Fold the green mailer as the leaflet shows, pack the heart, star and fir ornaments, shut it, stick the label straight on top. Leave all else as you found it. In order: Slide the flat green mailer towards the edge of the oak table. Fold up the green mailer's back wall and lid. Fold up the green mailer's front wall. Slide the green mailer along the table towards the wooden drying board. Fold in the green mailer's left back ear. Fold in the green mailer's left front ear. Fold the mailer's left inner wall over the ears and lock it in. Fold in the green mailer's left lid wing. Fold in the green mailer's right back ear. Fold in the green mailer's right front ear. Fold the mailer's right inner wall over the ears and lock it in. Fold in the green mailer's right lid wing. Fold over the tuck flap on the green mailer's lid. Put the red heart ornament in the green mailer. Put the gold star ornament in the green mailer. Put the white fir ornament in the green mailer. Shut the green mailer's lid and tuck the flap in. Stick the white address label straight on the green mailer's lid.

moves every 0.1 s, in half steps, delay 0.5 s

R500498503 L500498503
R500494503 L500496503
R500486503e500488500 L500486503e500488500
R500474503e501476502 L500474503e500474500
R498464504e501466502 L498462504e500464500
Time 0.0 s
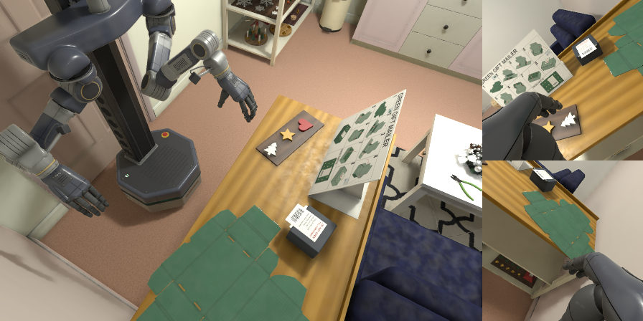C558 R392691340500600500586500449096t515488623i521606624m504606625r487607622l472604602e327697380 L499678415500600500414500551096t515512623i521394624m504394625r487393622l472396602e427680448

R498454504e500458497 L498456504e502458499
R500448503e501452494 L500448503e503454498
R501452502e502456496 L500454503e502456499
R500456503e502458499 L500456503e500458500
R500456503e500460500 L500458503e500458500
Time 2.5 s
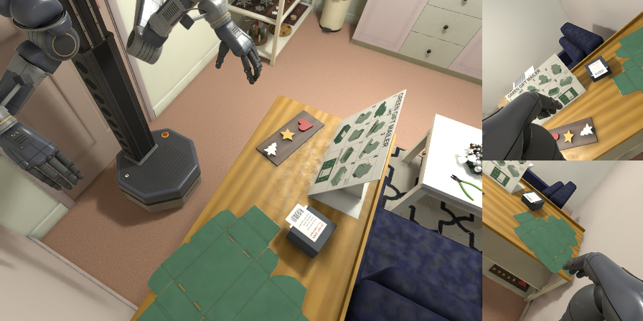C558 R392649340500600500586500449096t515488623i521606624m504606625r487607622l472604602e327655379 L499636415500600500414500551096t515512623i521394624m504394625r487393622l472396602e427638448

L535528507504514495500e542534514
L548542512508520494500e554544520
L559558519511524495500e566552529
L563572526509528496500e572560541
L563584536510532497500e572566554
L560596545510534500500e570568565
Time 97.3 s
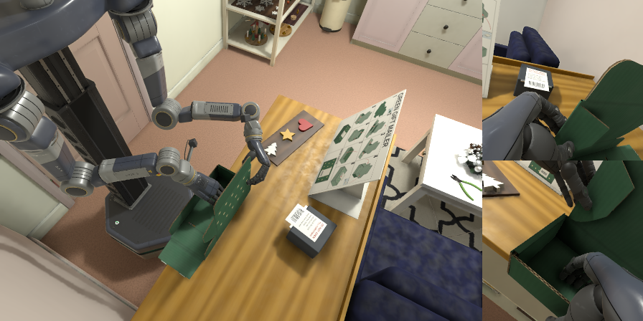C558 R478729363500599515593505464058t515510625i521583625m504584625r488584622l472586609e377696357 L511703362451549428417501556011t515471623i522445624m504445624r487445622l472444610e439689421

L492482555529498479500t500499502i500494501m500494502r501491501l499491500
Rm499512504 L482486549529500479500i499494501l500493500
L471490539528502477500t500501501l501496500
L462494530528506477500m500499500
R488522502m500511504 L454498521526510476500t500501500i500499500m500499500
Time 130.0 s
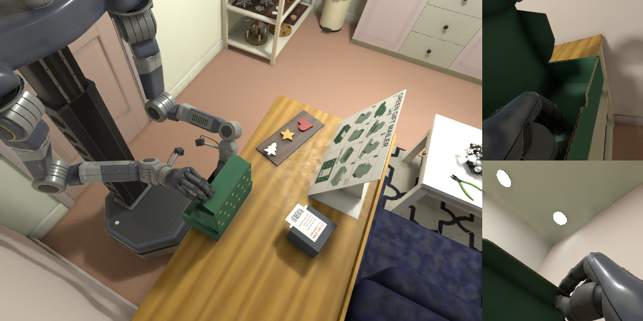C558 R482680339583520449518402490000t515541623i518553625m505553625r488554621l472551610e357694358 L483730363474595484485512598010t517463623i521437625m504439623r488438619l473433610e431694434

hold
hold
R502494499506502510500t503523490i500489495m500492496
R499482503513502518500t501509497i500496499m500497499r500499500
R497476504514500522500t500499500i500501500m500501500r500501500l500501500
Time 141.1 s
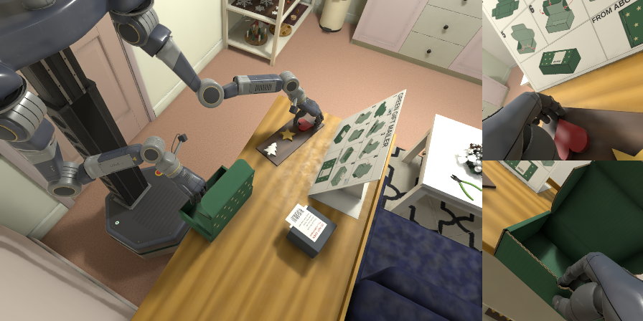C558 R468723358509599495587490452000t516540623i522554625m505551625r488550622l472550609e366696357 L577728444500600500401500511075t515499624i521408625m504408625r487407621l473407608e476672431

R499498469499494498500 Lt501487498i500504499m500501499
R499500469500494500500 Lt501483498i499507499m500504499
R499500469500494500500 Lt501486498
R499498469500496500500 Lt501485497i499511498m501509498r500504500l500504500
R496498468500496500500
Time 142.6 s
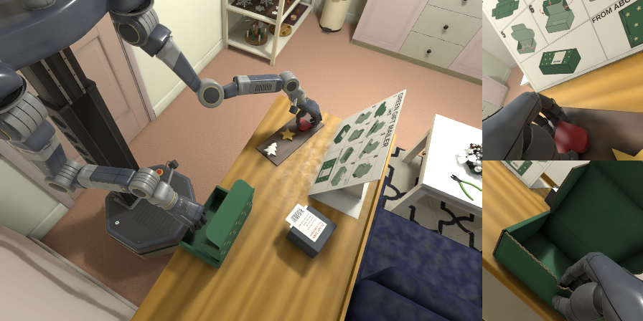C558 R469723334510599496593490466000t516540624i521553625m505551625r488550622l472550609e366695360 L577728444500600500401500511045t515483624i521423625m504422625r487428622l473427610e476672431

Rt500499500i500499500m500499500r500499500 L498470501
Rt500498500i500501500m500501500r500502500l500502500 L497460499
R499496498t500498500i500503500m500503500r500503500l500503500 L496458497
R497484499t500497500i500504500m500505500r500505500l500505500 L497460499
R498470501t500493500i500508500m500510500r500508499l500512500 L498468501
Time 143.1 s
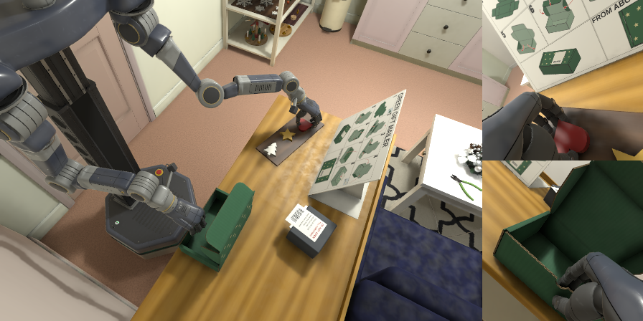C558 R469723332510599497594490467000t516540624i521553625m505551625r488550622l472550609e366696360 L577728444500600500401500511045t515483624i521423625m504422625r487428622l473427610e476672431

R498460501t499489500i500512500m500514500r500513500l500515500 L498480501
R498456501r500510500
R497458499t499494500r500510500l500509500
R497464499r500506500
R499478498
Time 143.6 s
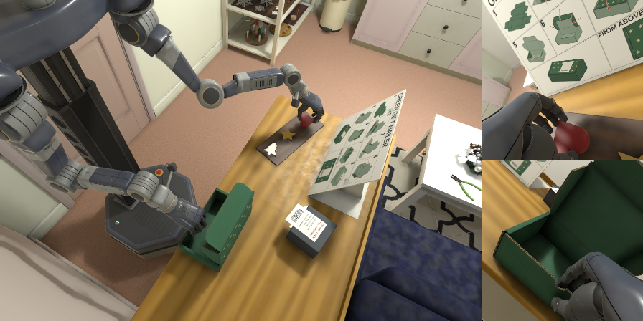C558 R469721332510599497594490467004t516536624i521556625m504554625r488553622l472553609e367696360 L577719444501600500401500511045t515483624i521423625m504422625r487428622l473427610e477671430

hold
hold
hold
R483490491t500492500i500508500m500508500r500508500l500508500 L479496487500504500500e487508485
R465480478501500497500t500484500i500516500m500517500r500516500l500516500 L458494471500506500500
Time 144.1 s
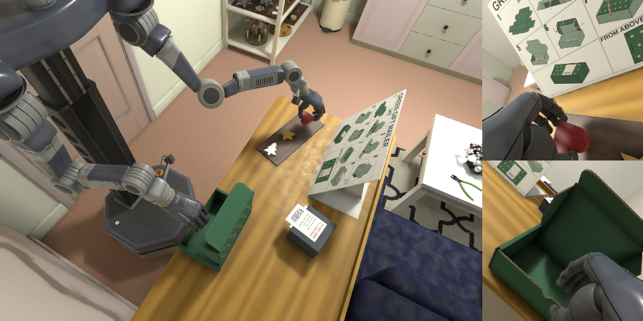C558 R469710332510599497594490467028t515525624i521568625m504568625r488568621l472571609e371696358 L577716445500600500401500511045t515483624i521423625m504422625r487428622l473427610e477671430

R449482453506502490500t500482500i500518500m500518500r500518500l500517499 L438492455500508500500
R440488430513504482500 L422488443500508500500
R436494419517506477500 L416488437500510500500
R437498416519506476500 L416490437500510500500
R439500415519506476500 L416492437499510503500
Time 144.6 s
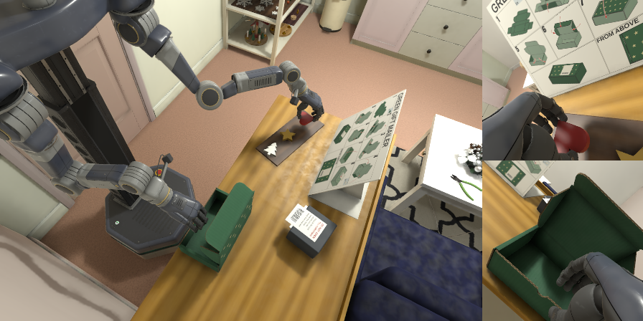C558 R467708331510599497594490467037t515521624i521573626m504573625r488574622l472576609e371696358 L574716443500600500401500513045t515483624i521423625m504422625r487428622l473427610e476672428

R442498420516506475500 L416492437499510503500e431530495
R453498437513506479500 L417490439498510501500e430526502
R467498457510504485500 L415490438498510501500
R482498480 L415490438501510502500
L417490439501510502500
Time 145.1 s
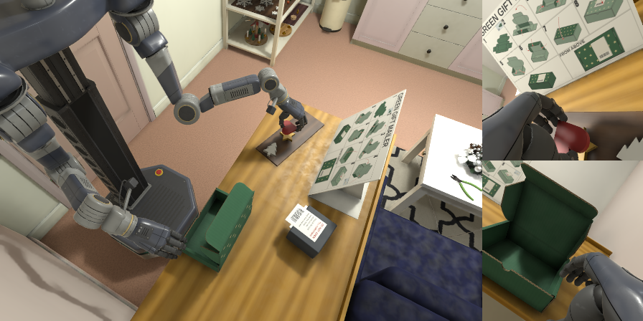C558 R451706311528596509589477460067t515506624i521588626m504588625r488589622l472590608e364695365 L553714427501600501402501522045t515483624i521423625m504422625r487428622l473427610e457683422

R501500502500500500500 L417490439498510501500
L417492439498510501500
R498498501 L417492439499510503500
R498498501 L417490439499510503500
L417490439500512500500
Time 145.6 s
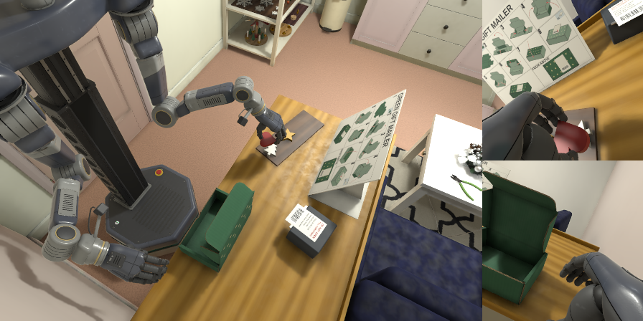C558 R442706298542589516584469455067t515506624i521588626m504588625r488589622l472590608e369695365 L530711409501600501405501531045t515483624i521423625m504422625r487428622l473427610e438691425

L417490439500512500500
L418490436498510501500
L422492434499508503500
L428494428501506502500
L437496421500504500500
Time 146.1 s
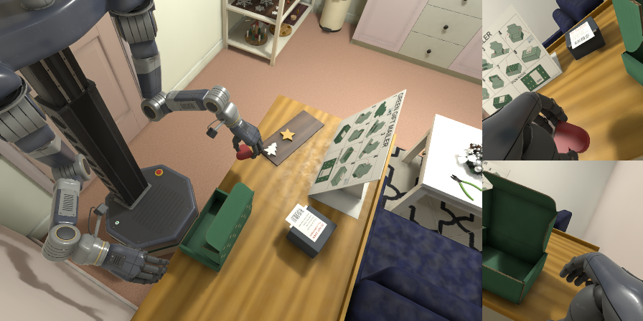C558 R442706298542589516584469455067t515506624i521588626m504588625r488589622l472590608e369696365 L508708392501600500408501540045t515483624i521423625m504422625r487428622l473427610e426695436

L445498414e492494454
L449500409
L451500408
L454500409
L464502408
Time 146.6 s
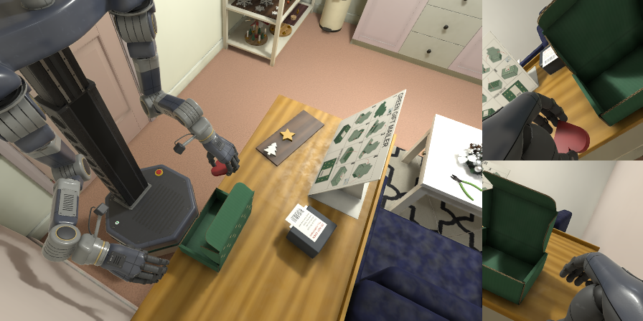C558 R442706298542589516584469455067t515506624i521588626m504588625r488589622l472590608e369696365 L486706373501600500412500547045t515483624i521423625m504422625r487428622l473427610e423695440

L481504405t502483497m501507499
L504504404
L520506404
L527512405
L526522415
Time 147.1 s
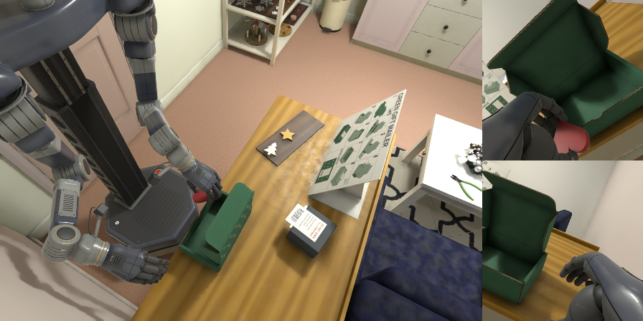C558 R442706298542589516584469455067t515506624i521588626m504588625r488589622l472590608e369696365 L473707347500600501412500547045t515483624i521423625m504422625r487428622l473427610e421692425

L518548446
L509570479
L503570498e501504506
L502558503
L499542503
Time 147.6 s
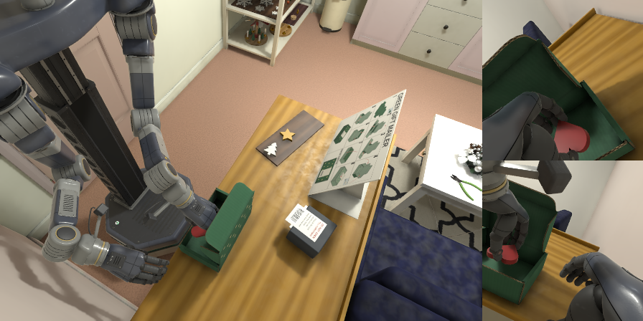C558 R442706298542589516584469455067t515506624i521588626m504588625r488589622l472590608e369696365 L476710320500600501412500547045t516483624i521423625m504422625r487428622l473427610e424681404

L500530504
L500516504
hold
hold
hold
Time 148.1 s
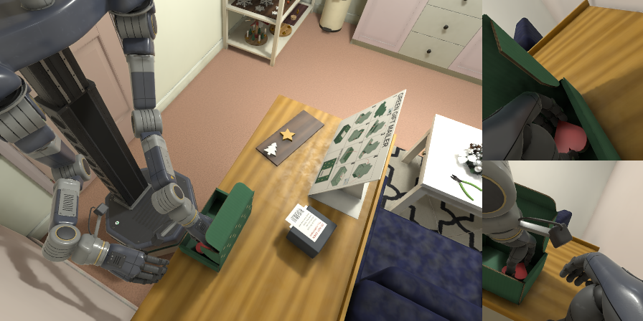C558 R442706298542589516584469455067t515506624i521588626m504588625r488589622l472590608e369696365 L478726314500600501412500547045t516483624i521423625m504422625r487428622l473427610e426678401

Lt500484497
R500498504 L500500504
hold
L500500504
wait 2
Lt500487498i499508499m501506499
Lt500495500i500503500m500502500
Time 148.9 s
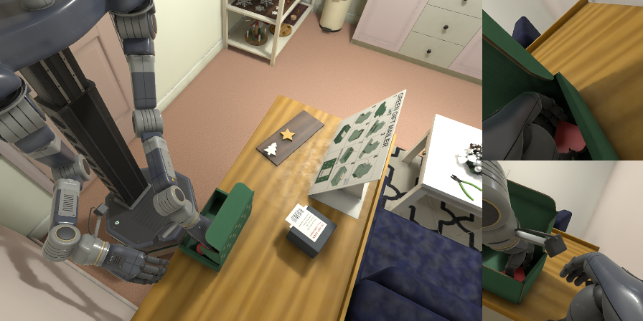C558 R442706298542589516584469455067t515506624i521588626m504588625r488589622l472590608e369696365 L478729314501600500412500547045t515483624i521423625m504422625r487428622l473427610e427679401

Lt500501500i500499500m500499500r500499500l500499500
Lt500502500i500498500m500498500r500498500l500498500
Lt500503500i500497500m500497500r500496500l500496500
Lt500504500i500496500m500496500r500495500l500495500
Lt500504500i499496500m500495500r500490500l500493500
Lr500492500l500493500
Lm501497500l500494500
Lm501498500
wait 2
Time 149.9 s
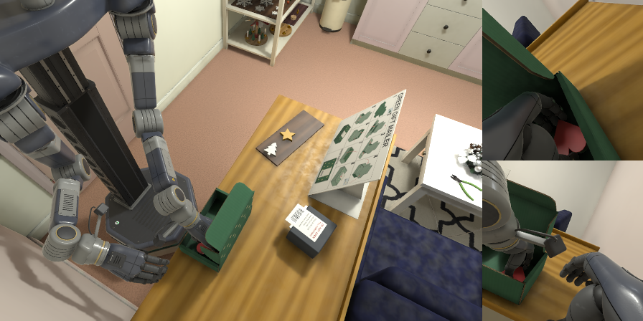C558 R443706299542589517584469455067t515506624i521588626m504588625r488589622l472590608e369696365 L478730315500600500412500547052t515486624i522420626m504419625r487425622l473423610e427679402

Lm500501500
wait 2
L497476504t500501500r500499500l500499499
L497450504
L497422504m500501500
L495408512
L488428544
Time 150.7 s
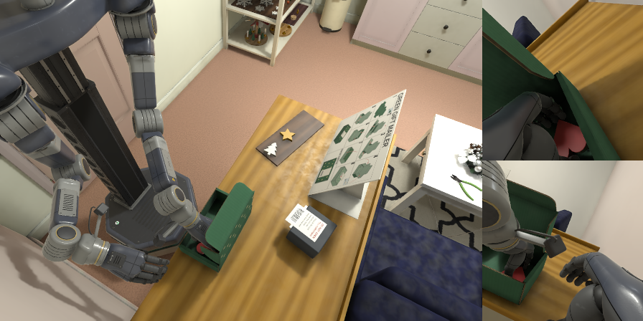C558 R443706299542589516584469455067t515506624i521588626m504588625r488589622l472590608e369696365 L478730315500600500412500547058t515489624i521417626m504415625r487417622l473415610e427679402

L478458579
L473478600
R500498504 L475486606
L491494606
L510496604
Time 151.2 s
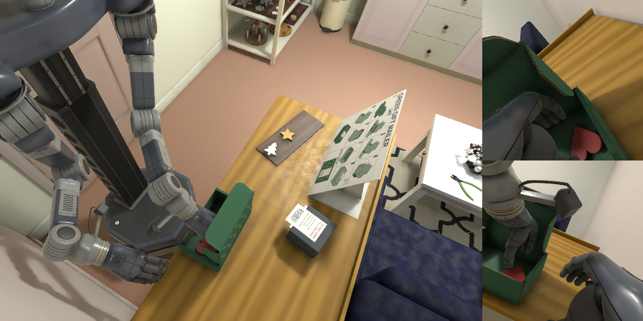C558 R443706298542589517584469455067t515506624i521588626m504588625r488589622l472590608e369696365 L477712317501600500412501547059t515490624i521417626m504416625r487416622l473414609e426678401

L530498602
L542500600
L548498597
L549498596
L555498593500502500500
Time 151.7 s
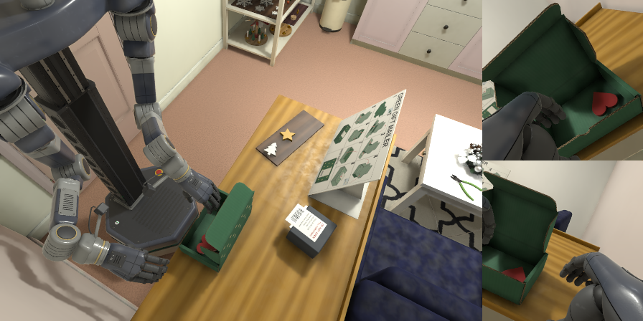C558 R443706299542589517584469455067t515506624i521588626m504588625r488589622l472590608e369696365 L472707343501600500412501548059t515490624i521417626m504416625r487416622l473414609e421690419

L561496588500504500500
L567496579502506499500e501500502
L577496572502506499500
L581494567500508500500
L583494566500508500500
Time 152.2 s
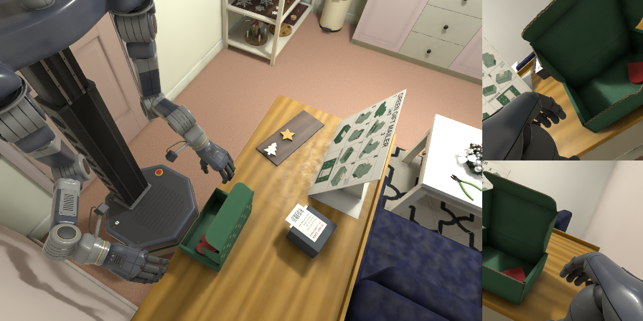C558 R443706299542589517584469455067t515506624i521588626m504588625r488589622l472590608e369696365 L485707370500600500412500548059t515490624i521417626m504416625r487416622l473414609e423695437

L581496567500508500500
L581496567502508499500
L583494566502510499500
L583494566499510498500
L583494566499508498500
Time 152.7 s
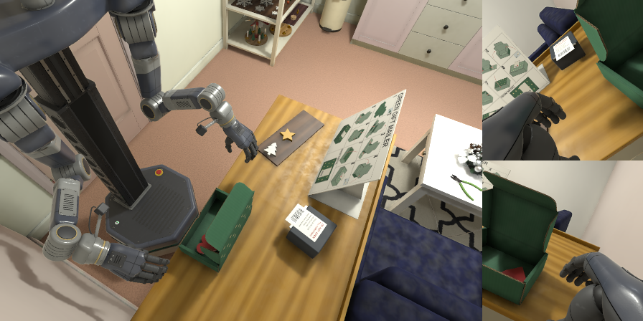C558 R443706299542589516584469455067t515506624i521588626m504588625r488589622l472590608e369696365 L506705391500600500415500553059t515490624i521417626m504416625r487416622l473414609e425695437

L581494567502508499500e581464477
L580494565502508499500e584460487
L580494565501508497500e587460504
L581494567501508497500e587456516
L579494563500508500500
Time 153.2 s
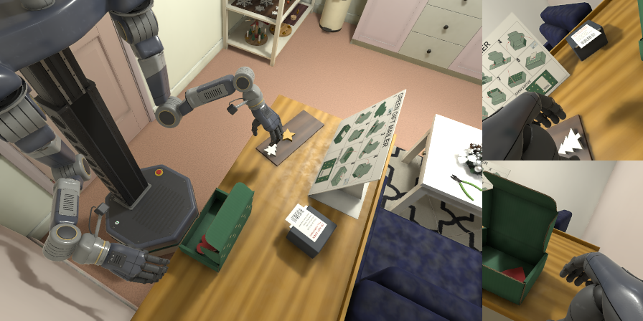C558 R443706299542589516584469455067t515506624i521588626m504588625r488589622l472590608e369696365 L529704409500600500420500560059t515490624i521417626m504416625r487416622l473414609e441690425

L562494550500506500500
L544494537501504497500
L521496518
L505498504
R497500499 L497498499
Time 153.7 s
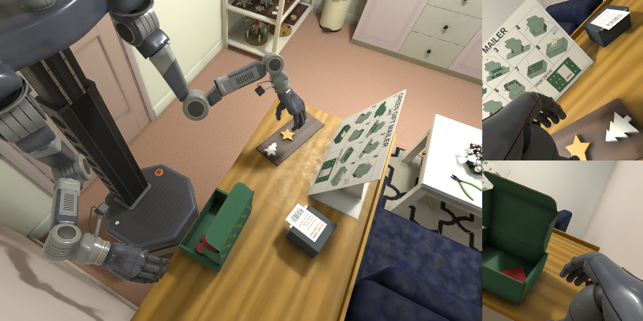C558 R443706299542589516584469455067t515506624i521588626m504588625r488589622l472590608e369696365 L552703427500600500425500566059t515490624i521417626m504416625r487416622l473414609e465679423

hold
hold
hold
L497498499
L496498497
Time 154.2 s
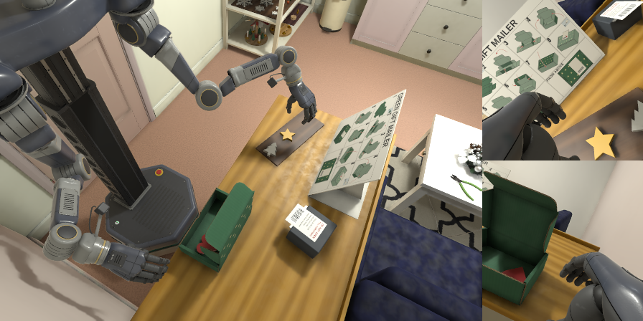C558 R443706299542589516584469455067t515506624i521588626m504588625r488589622l472590608e368696365 L561703434500600500427500568059t515490624i521417626m504416625r487416622l473414609e475672428

hold
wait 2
L495520498500498500500
L492544498500494500500
L489568497500490500500
L486582496500488500500
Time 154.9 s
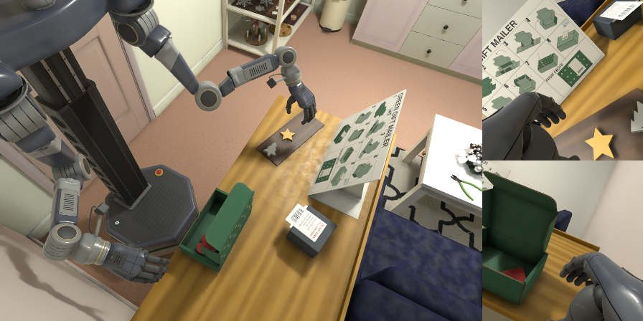C558 R443706299542589516584469455067t515506624i521588626m504588625r488589622l472590608e369696365 L561703433500600500427500568059t515490624i521417626m504416625r487416622l473414609e475672428

L489576497500492500500
L495560498499496498500
L498544501
L498530501
L498514501
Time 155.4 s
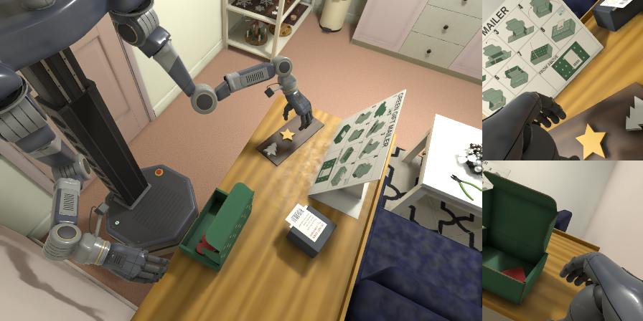C558 R443706299542589516584469455067t515506624i521588626m504588625r488589622l472590608e369696365 L559714432500600500423500564059t515490624i521417626m504416625r487416622l473414609e471676428

hold
hold
hold
hold
Lt500495500i500504500m500504500r500504500l500506500
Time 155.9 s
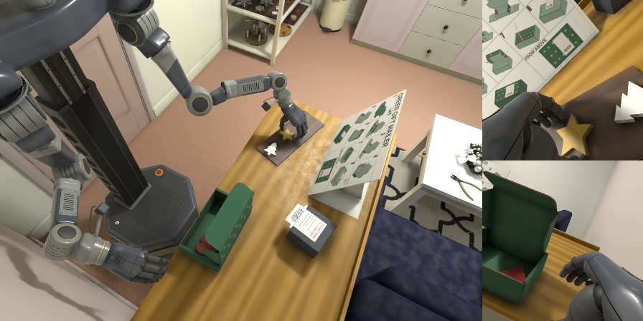C558 R443706299542589516584469455067t515506624i521588626m504588625r488589622l472590608e369696365 L558728432500600500421500562059t515490624i521417626m504416625r487416622l473414609e466680430

Lt500488500i500512500m500512500r500512500l500513500
Lt500488500m500512500r500512500l500513500
Lt500489500i500513500m500512500r500512500l500512500
Lt500491500i500506500m500505500r500505500l500505500
Lt500503500m499500500r500505500l500504500
Lt500495499i500503499m500502499r500504500l500503500
Lt501488497i500506498m500504498
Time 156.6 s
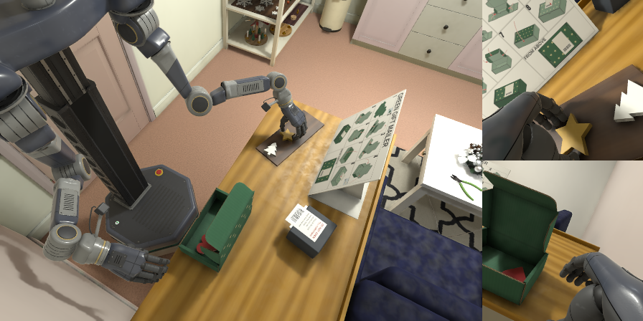C558 R443706299542589516584469455067t515506624i521588626m504588625r488589622l472590608e369696365 L558728432501600500421500562044t515483624i521424626m504424625r487423622l473423609e466680430

Lt501482496i500507498m500505499
Li500507498m500505498
Lt501483496i500509498m500507498r500502500l500502500
Lm500508498
Lr500502500
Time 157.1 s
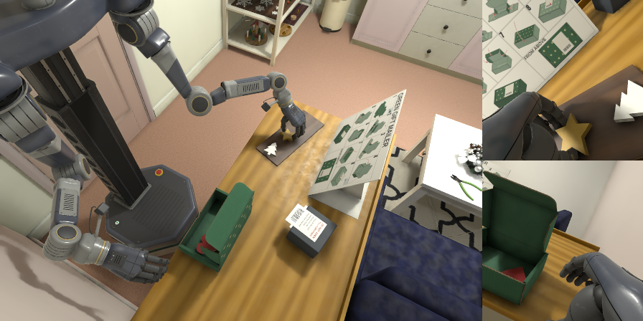C558 R443706299542589516584469455067t515506624i521588626m504588625r488589622l472590608e369696365 L558728432501600500421500562034t515479625i521432626m504429626r487434622l472433609e466680430

L498496501
L498478501
L496456497e507492487
L482440485500498500500
L463436470500496500500
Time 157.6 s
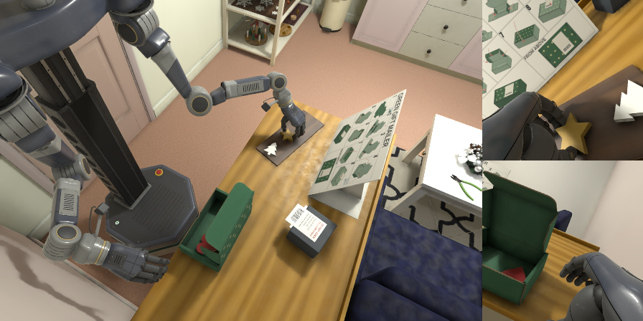C558 R443706299542589516584469455067t515506624i521588626m504588625r488589622l472590608e369696365 L558728432501600500421500562032t515477624i521432625m504429626r487436622l472435609e466680430

L442456454500494500500
L428478442500492500500
L421488437501492502500
L420490435499492503500
L422490434498490501500
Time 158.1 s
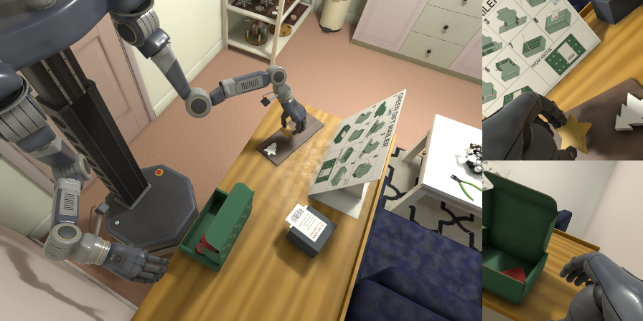C558 R443706299542589516584469455067t515506624i521588626m504588625r488589622l472590608e369696365 L556718430501600500421501561032t515477624i521432625m504429626r487437622l472435609e466680427

L423490436500490500500e429522512
L421488437500492500500
L423488436498492501500
L423490436499492503500
L423490436499490503500
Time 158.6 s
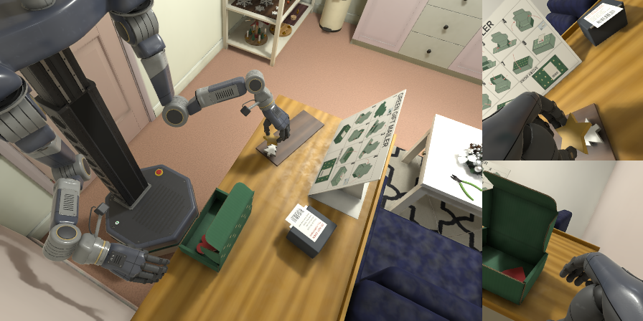C558 R443706299542589516584469455067t515506624i521588626m504588625r488589622l472590608e369696365 L536712413501600500416500555032t515477624i521432625m504429626r487437622l472435609e446688424

L422488434498490501500
L422488434500492500500
L423490433500490500500
L427492431498488501500
L435494424498486501500
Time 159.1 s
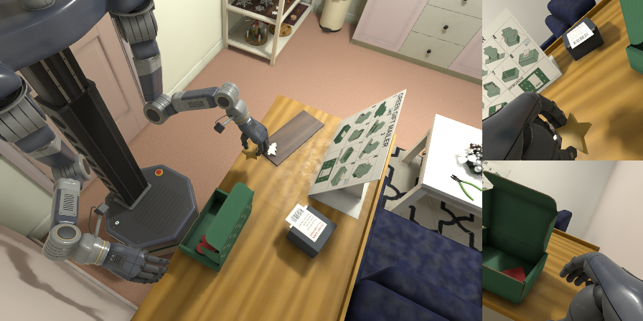C558 R443706299542589516584469455067t515506624i521588626m504588625r488589622l472590608e369696365 L514710395501600501412500547032t515477624i521432625m504429626r487437622l472435609e429694431

L442496418501482502500e489488451
L447498413501480502500e486484439
L450500411498480501500e487480436
L456502410498480501500
L465502409500480500500
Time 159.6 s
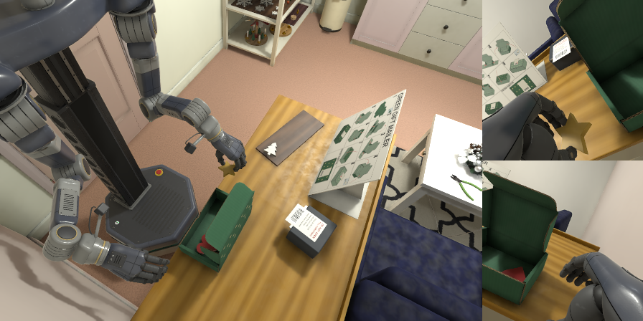C558 R443706299542589516584469455067t515506624i521588626m504588625r488589622l472590608e369696365 L494707376501600500408501538032t515477624i521432625m504429626r487437622l472435609e423695436

L493506410500486500500
L525514413498492501500
L540530427
L540546445
L529562470
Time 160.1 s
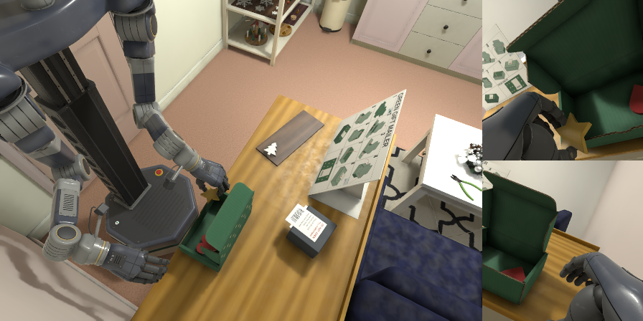C558 R443706299542589516584469455067t515506624i521588626m504588625r488589622l472590608e369696365 L480707351500600500402500520031t515477624i521432625m504429626r487437622l472435609e420690421

L513570490
L504560503
L500542504499500498500
L498528497
L495520491
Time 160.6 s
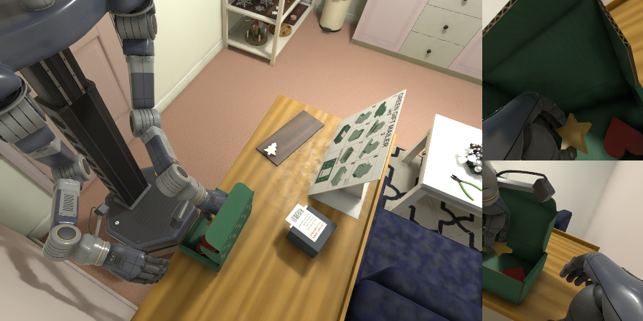C558 R443706298542589516584469455067t515506624i521588626m504588625r488589622l472590608e369696365 L487716330500600501401500514031t515477624i521432625m504429626r487437622l472435609e424680403

hold
L498500501
hold
hold
L499500503
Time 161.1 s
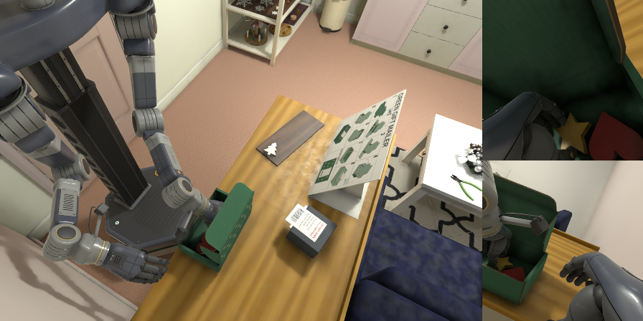C558 R443706299542589516584469455067t515506624i521588626m504588625r488589622l472590608e369696365 L487729329500600501401500514031t515477624i521432625m504429626r487437622l472435609e426681404

Lt500488497i500507498m500506498
Lt500496499i500502499m500502499
Lt500501500i500499500m500499500r500499500l500499500
Lt500502500i500497500m500498500r500497500l500497500
Lt500503500i500497500m500496500r500496500l500496500
Lt500504500i500496500m500495500r500495500l500495500
